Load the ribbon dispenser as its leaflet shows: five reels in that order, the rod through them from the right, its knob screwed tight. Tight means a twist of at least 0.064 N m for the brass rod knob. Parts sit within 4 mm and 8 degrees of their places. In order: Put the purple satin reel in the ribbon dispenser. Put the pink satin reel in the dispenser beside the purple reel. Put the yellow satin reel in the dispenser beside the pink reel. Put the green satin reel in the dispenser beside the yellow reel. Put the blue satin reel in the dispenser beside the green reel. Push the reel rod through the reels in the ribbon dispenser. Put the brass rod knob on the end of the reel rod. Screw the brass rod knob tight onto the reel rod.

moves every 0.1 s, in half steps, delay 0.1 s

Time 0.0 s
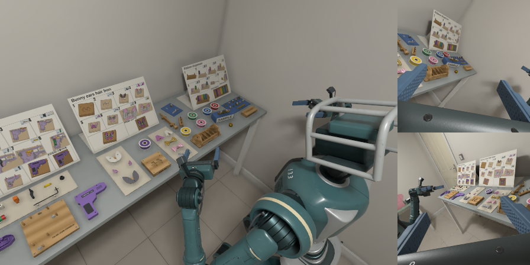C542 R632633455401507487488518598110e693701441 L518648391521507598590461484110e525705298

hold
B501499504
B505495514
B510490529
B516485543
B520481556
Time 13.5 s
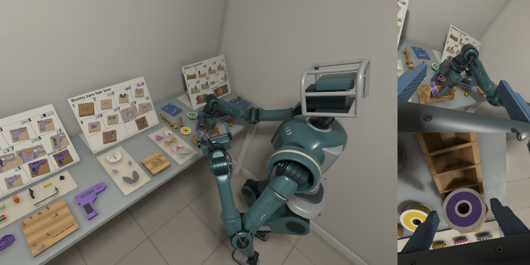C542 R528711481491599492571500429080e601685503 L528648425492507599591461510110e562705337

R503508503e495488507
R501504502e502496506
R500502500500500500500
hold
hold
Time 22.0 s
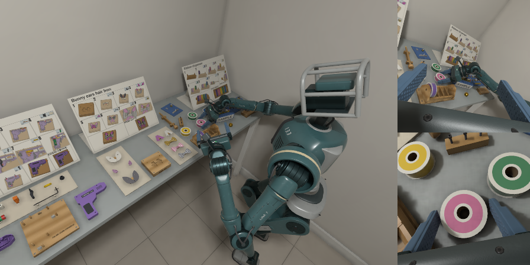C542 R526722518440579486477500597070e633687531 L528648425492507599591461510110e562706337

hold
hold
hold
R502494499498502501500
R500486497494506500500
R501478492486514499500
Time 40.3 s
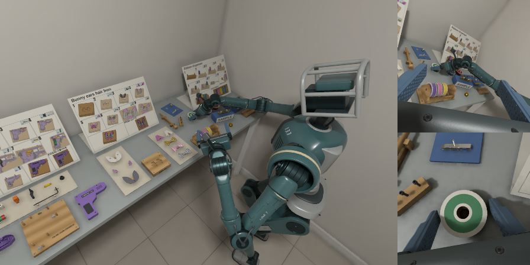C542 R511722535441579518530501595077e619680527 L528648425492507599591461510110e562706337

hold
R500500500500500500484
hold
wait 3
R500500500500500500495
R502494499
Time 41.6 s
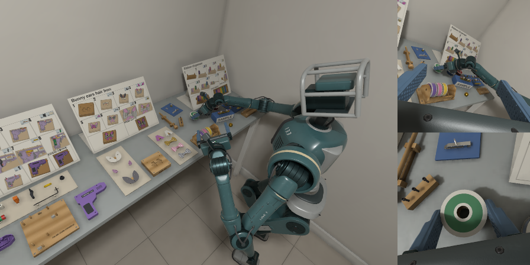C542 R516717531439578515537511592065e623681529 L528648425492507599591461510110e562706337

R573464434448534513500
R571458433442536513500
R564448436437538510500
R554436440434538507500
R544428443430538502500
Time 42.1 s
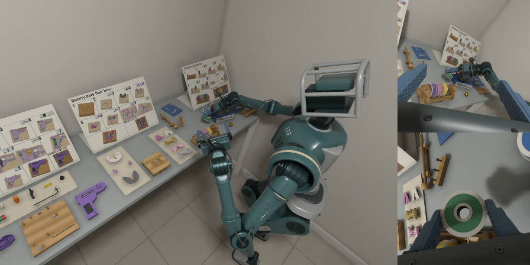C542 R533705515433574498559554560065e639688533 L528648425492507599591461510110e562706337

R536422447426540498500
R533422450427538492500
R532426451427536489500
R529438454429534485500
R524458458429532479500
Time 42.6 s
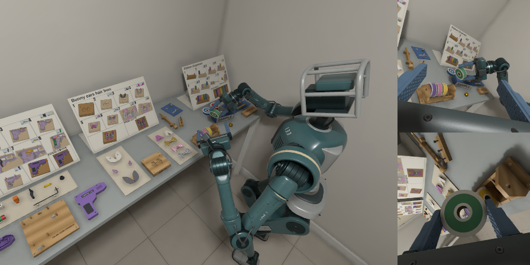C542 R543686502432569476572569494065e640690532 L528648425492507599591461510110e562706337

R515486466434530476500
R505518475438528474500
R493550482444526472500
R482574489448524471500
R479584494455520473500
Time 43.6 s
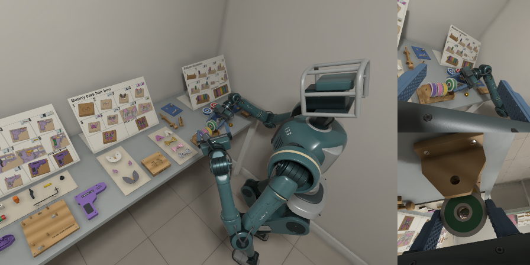C542 R541706494444562444571502430065e639703520 L528648425492507599591461510110e562706337

hold
R500500500500500500500
hold
R499502498
R496506495500502500500
R495510494
R496512495500502500500
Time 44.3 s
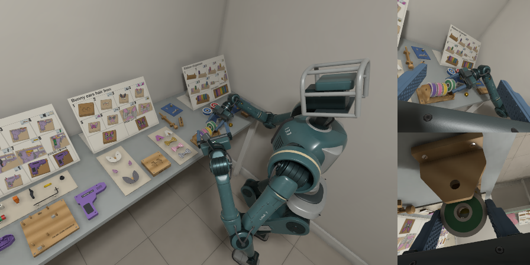C542 R540707493444562445570500429065e639704519 L528648425492507599591461510110e562706337

R499518498
R500524500
R500524500
R500520500
R500514500
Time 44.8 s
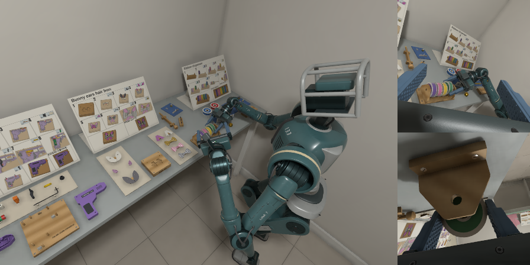C542 R540712493444562445570500429065e640706518 L528648425492507599591461510110e562706337

hold
R500502500
hold
hold
R500500500500500500512
hold
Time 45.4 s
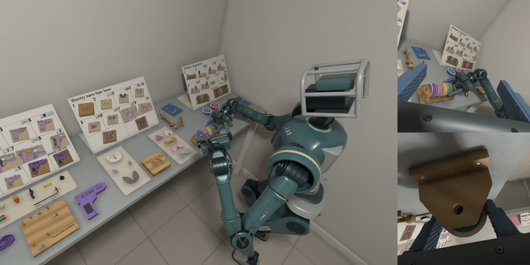C542 R540714493444562445570500429065e641706517 L528648425492507599591461510110e562706337

hold
hold
R500490500 L504504507498500501496
R498474501 L511514522497502503500
R500450506504496502500 L523526541494502505491
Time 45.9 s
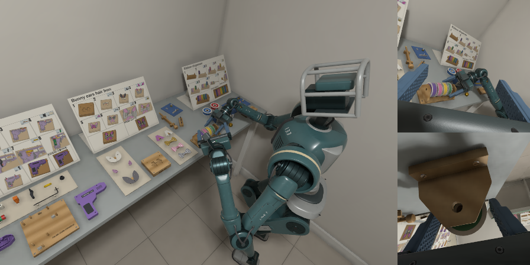C542 R540712493444562445570500429077e640706518 L529648426492508599592461511106e562706337

R502430511509492508500 L531538560490502506500
R501414520519484515500 L539546575488504508485
R502406530528476520500 L545554585487506509500e490512538
R500414540536468527500 L546556590488506511480e489516552
R502434551544460533500 L548558591486506512500e489518560
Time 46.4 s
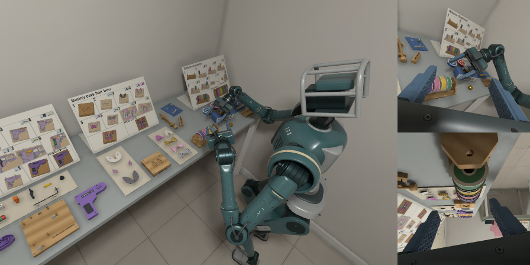C542 R540690499444564448579524444077e634695526 L539661446495518598595470510074e559708345

R502460560553452539500 L549558593485506510481
R501484565558448542500 L548558591485506510500
R501502568562444541500 L549560593485506510487
R502512570564440540500 L549562596485506510500
R502514570564438540500e509484513 L550564600485506510500
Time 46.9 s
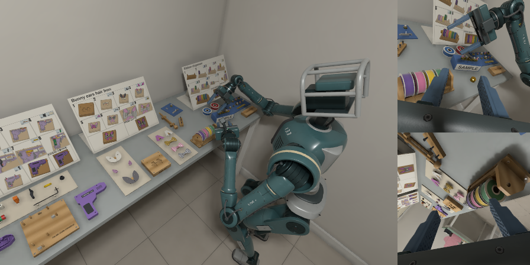C542 R540686516443569455575566507077e635686532 L552677470498530595598480508046e559713364

R502518570564436540500 L552564603484508512500
R502520570564436537500 L552566603484508512500
R504522571566434536500 L554568604484510512500
R502524570564434534500 L554568604484510512497
R502528570564434531500 L552566603484510512500
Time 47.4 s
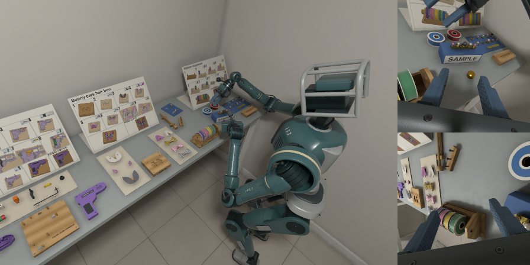C542 R541691532444573461532563571077e637683535 L564692495501542591600491503046e562714382

R502532570563432530500 L550562597485508510500
R502540570562434528500 L544554584487508509500
R501550562555440524500 L534542563491506508500
R502554554548446519500 L524530546494504505500
R501548541537458515500 L512518526
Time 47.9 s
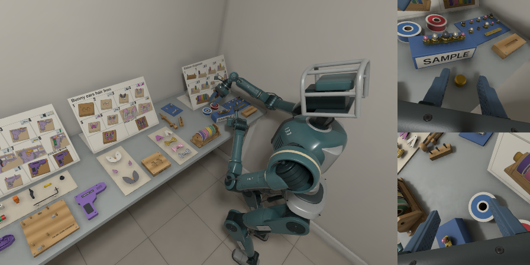C542 R541701549445578469472518594077e638679537 L576706516503552586600500497043e567711401

R501538528525470510500 L505508512497502500500
R500526516515482505500
L500500500500500500500
hold
hold
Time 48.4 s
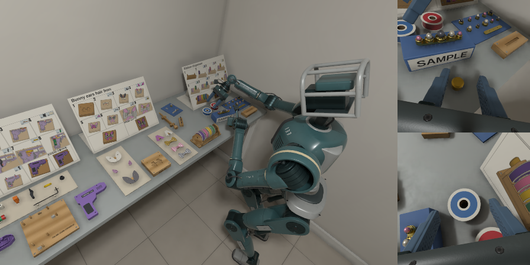C542 R542708554446579471453500588077e637680537 L577708518503553585600500496043e568710404

hold
R493514495 L498514510
R485530489 L499530520
R477544486 L497544527
R477546486 L497546527
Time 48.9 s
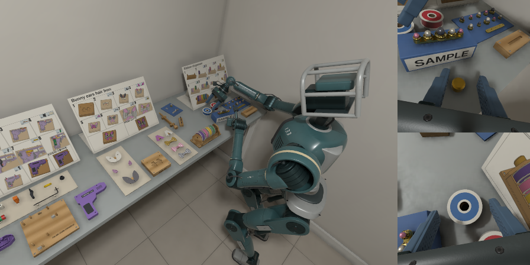C542 R540712553446579471453500589077e636681536 L576712521503553585600500496043e568710404

R484542490 L497542521
R493534495 L499534511
R497524500 L500526503
R499518498 L500518500
L500508500
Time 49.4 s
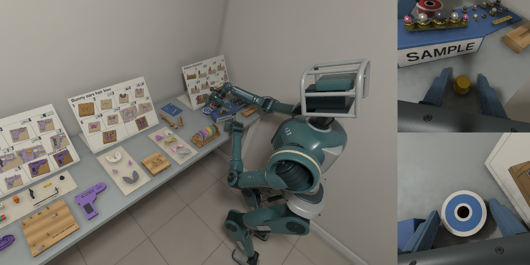C542 R537721551446579471454501589077e633684533 L576721524503553585600500496043e571711405

R500502500
R500500500
hold
R500500500500500500484 L500500500500500500476
hold
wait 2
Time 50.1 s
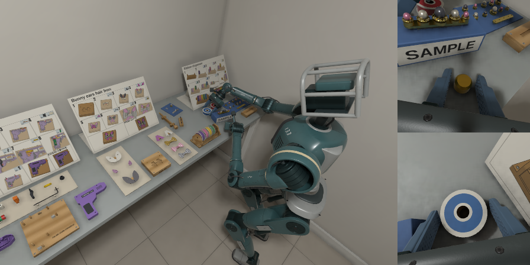C542 R537722551446579471454500589077e633684533 L576722524503553585600500496034e571711405

hold
hold
R500498500 L499498498500500500493
R502486499499502498495 L496488495499500498504
R502470496496506498500 L492476488499498496500
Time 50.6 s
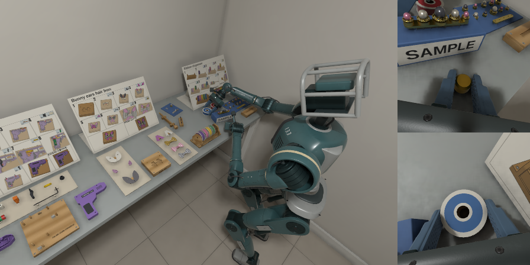C542 R537721551446579471454501589065e633684533 L576721524504553585600500496024e570711405

R502448490490512498500e504494505 L482462473499498493500
R504430483483520493500 L472454456498496489500e483502475
R505416475475528490500 L458446436497494484500
R505412466467536486500 L448446418494492478500
R506422458459546483500 L439448405493492474500
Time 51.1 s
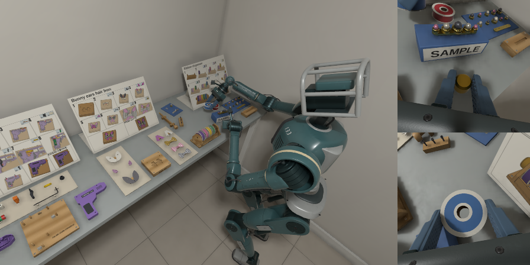C542 R538705547445578470470516594065e634681535 L569710513506554584599490500024e567711400

R506440452453552480500 L436454399492490473500
R508462448448558477500 L434458396490490474500
R508476445442562473500 L431460393490488474500
R508484442438564472500 L430460392489488472500e468492435
R510488441438564469500 L430462392491488471500e472488437
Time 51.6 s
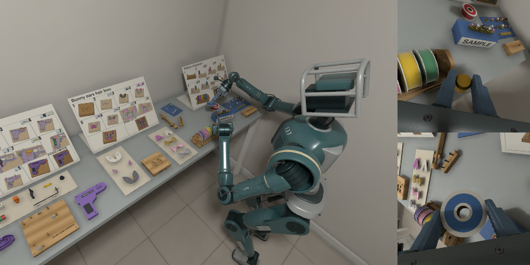C542 R539693534444574463523557579065e636681535 L552698487511558581594467511024e557710384

R510490441437562467500e504528486 L428464390489488472500e472484437
R508490440437560464500 L428466390489488472500
R507494441439560463500 L430466392488488474500
R508496442439560463500 L430468392488488474500
R510498444437558462500 L431474396489486475500e481474445
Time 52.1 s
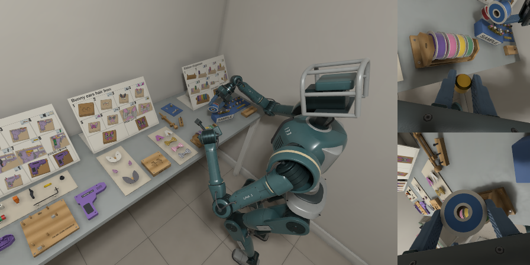C542 R542691519443569456572568515065e637688532 L534689458517562577581447525024e549706367

R510500444438556459500 L433480402489486475500e486476451
R508508442438554456500 L441488411489488478500e490478455
R510518444441552456500 L453496427491490484500
R508528448445548461500e508538472 L465502448492494488500
R506532458454540466500e508536472 L477502467496496493500
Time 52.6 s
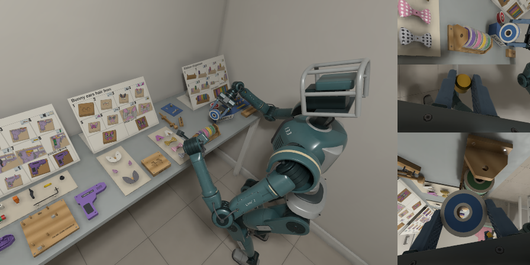C542 R544693504444564447581528448065e639695528 L519685436521565574567436537024e546700354

R505532469466530474500 L487500485499498496500
R503524479477520483500
R502514490489510491500
R500504497496502495500
R500500500 L500500500
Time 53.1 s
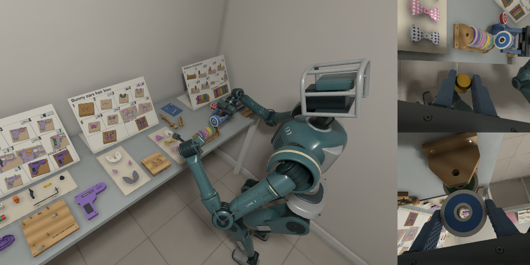C542 R545699498444561444571500429065e641701523 L517685433522565573565434539024e546698352

hold
hold
R497502497500502500500
R495504494
R496512495
R500522500
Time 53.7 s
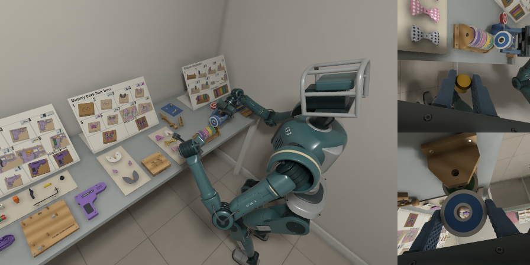C542 R544699498444562445570500429065e641701522 L517685433522565573565434539024e546698352

R503532503
R503536503
R501536502
R501536502
R500536500
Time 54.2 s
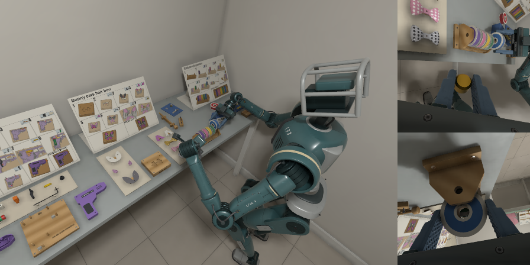C542 R545707498444562445570500429065e643704521 L517685433522565573565434539024e546698352

R499534498
R499522498
hold
hold
R501500502500500500512
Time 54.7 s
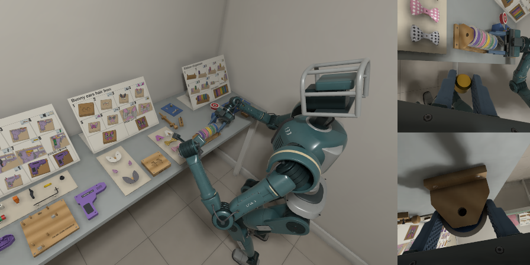C542 R545714498444562444570500429065e645706519 L517685433522565573565434539024e546698352

hold
R500500500
hold
R500498500
R500484500
R501468502500500500496
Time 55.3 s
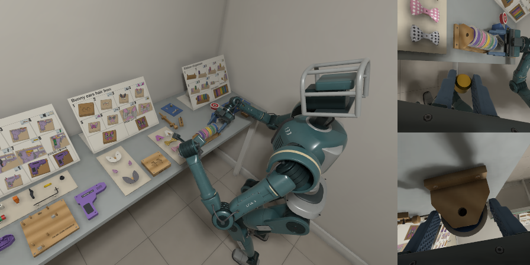C542 R545713498444562444570500429077e645705520 L517685433522565573565434539024e546698352

R504456507
R508454512500500500489
R511458519
R515464527500500500485
R520474533
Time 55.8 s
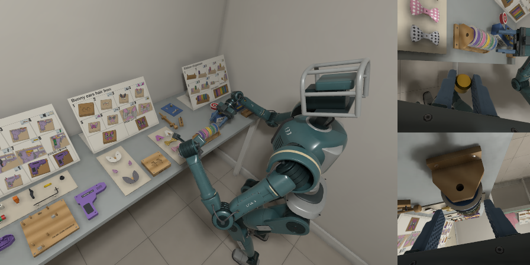C542 R546703500444562445570500429062e644702523 L517685433522565573565434539024e546698352

R523482536500500500486e513492512
R528484544e516492512
R530482553500500500496
R533478556
R532478555
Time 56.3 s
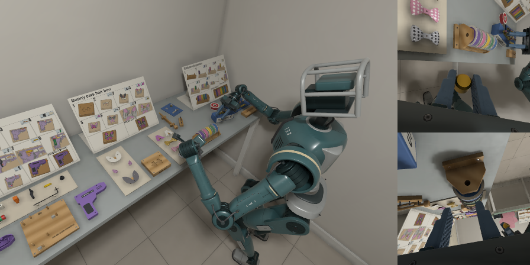C542 R553697513444562445570500429036e649698528 L517685433522565573565434539024e546698352

R527482546
R520488535
R510494518
hold
hold
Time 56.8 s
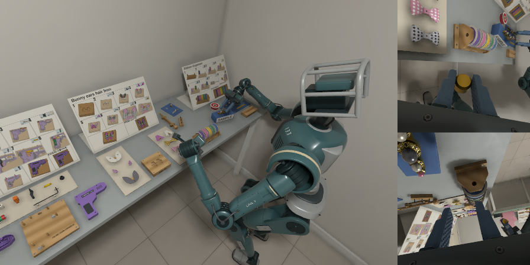C542 R559694522444562445570500429036e652695531 L517685433522565573565434539024e546698352

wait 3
B501502500
B501504500
B502507500
B502509500
B503512500
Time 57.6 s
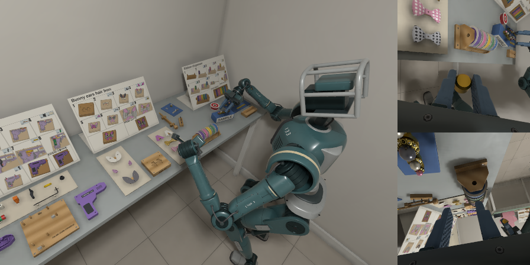C542 R557694520444562445570500429036e651695530 L516685432522565573565435539024e544698351

B504514500
B505516500
B505518499
B505520499
B506522500
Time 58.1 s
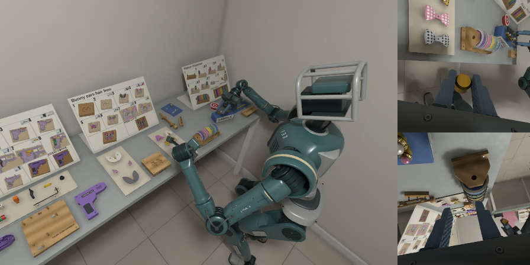C542 R551694514444562445570500429036e644695523 L509685426522565573565435539024e537698344

B506524500
B507526500
B508528499
B508529500
B508531500
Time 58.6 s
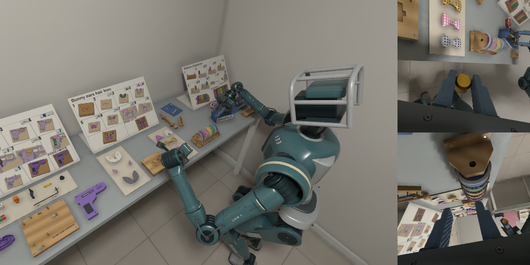C542 R543694506444562445570500429036e636695515 L501685417522565573565435539024e529698337

B509532500
B510534499
B510535499
B510537499
B510538500
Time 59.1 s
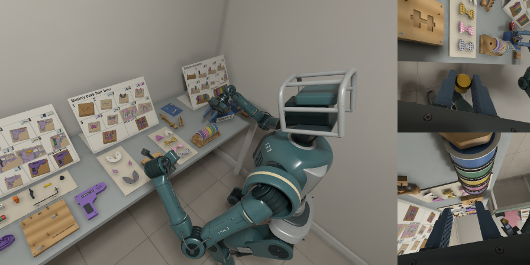C542 R528694493444562445570500429036e620695500 L487685404522565573565434539024e513698322

B510539500
B511540499
B511540499
B511541499
B511542500
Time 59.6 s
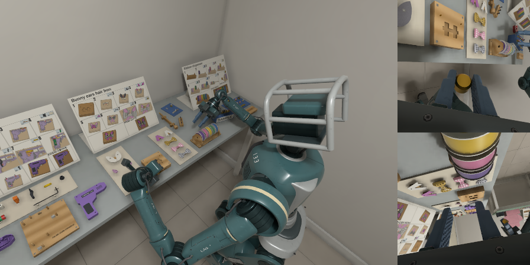C542 R515694480444562445570500428036e608695488 L473685391522565573565434538024e501698310

B512542500
B512542500
B512542499
B511542499
B511542499
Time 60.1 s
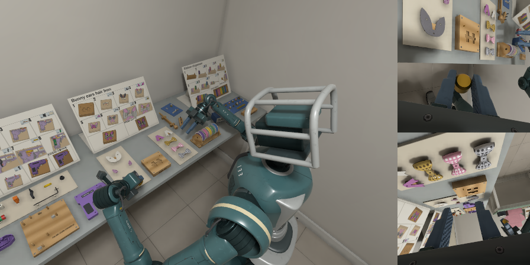C542 R498694464444562445570500428036e592695472 L456685375522565573565434538024e484698295

B511542499
B512542500
R500500500 B511541500
B511540500
B511540499
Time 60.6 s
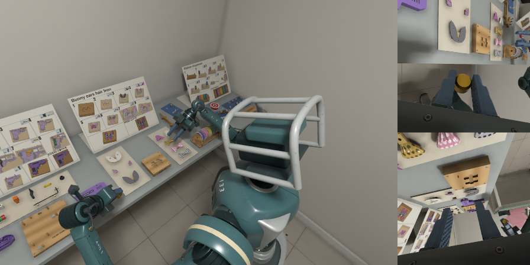C542 R482694449443562445570500428036e576695457 L440685360523565573565434538024e468698279

B511538499
B510538499
B510537500
B509535500
B509534500
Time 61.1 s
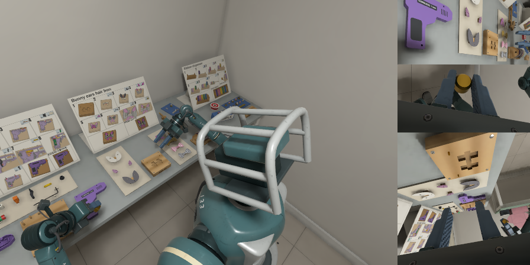C542 R468694434443562445569500428036e561695442 L425685346523565573565434538024e453698265

B509532499
B509531499
B508529499
B507528500
B507526500
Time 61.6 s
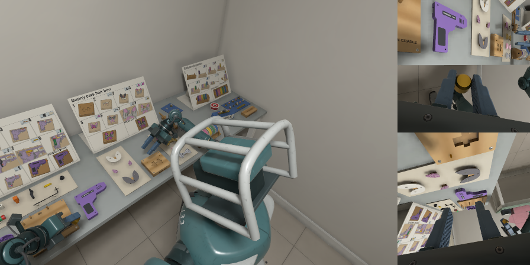C542 R454694422443562445569500428036e547695429 L411685333523565573565434538024e438698251

B507524500
B506522500
B505520500
B505517500
B504515499
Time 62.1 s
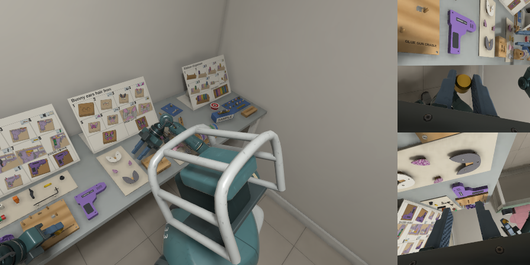C542 R446694414443562445569500428036e539695422 L403685326523565573565434538024e431698245

B504513499
B503511500
B503509500
B502507500
B501505500
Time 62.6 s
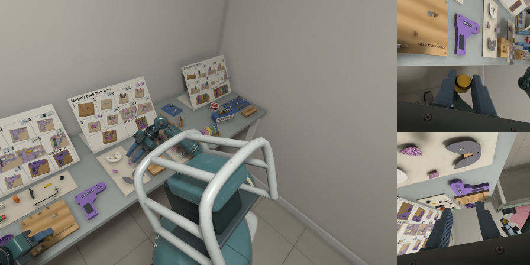C542 R441694410443562445569500428036e535695417 L398685321523565573565434538024e426698240

hold
hold
hold
hold
hold
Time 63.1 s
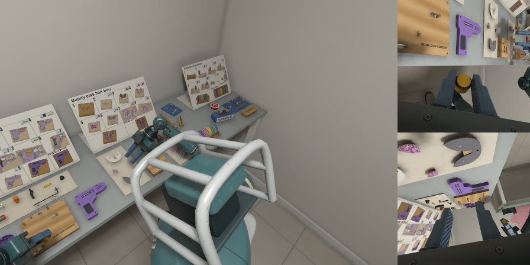C542 R440694409443562445569500428036e534695416 L398685320523565573565434538024e425698239

R509502519502510499500
R520506541503520497500
R533510569503534495500
R542514588505544493500
R551516607505552493500e571492502
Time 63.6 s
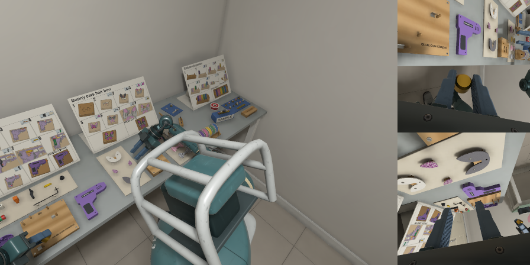C542 R445695419436564457555500417036e540695417 L397685320523565573565434538024e425698239

R557518617505558490500e570492498
R562520623504562489500e562488499
R564520625502562487500
R565520624501562489500
R565518624499562490500
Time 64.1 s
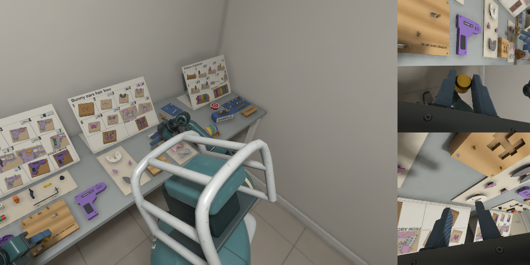C542 R461700450430572495506500400036e557692418 L397685320523565573565434538024e425699239

R568518624498562489500
R568520621498560489500
R568520621496560490500e498488507
R570518620496560490500e470510502
R562514605495554491500e439530497
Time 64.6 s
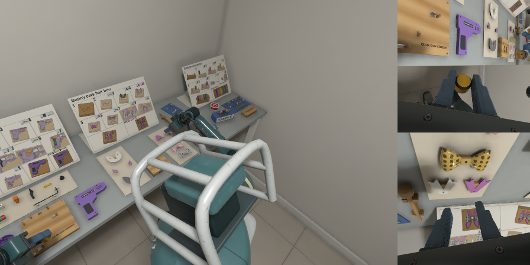C542 R479705482445578529453499412036e563687419 L398685320523565573565434538024e425699239

R551514586496546493500e429534495
R537512561496534495500e442520497
R523508538497522497500e460508500
R510502518497510497500e479502500
R502500506500504497500
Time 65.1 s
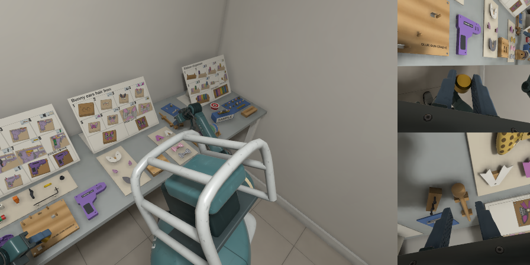C542 R490708499460582541428499431036e548692418 L397685320523565573565435538024e425698239

hold
hold
R497516503
R494534508500498500500
R494546511
